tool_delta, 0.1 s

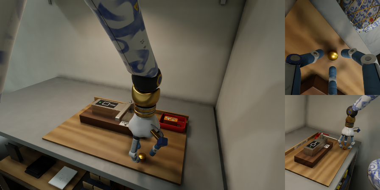R 15 369 353, 0 100 0, -100 0 2, 44, tips 0 -30 146, 26 15 146, -26 15 146. Camera 411, 2 43 90, 100 -4 0

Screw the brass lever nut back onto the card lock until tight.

R500500515500500500492t500504500i497498500m503498500
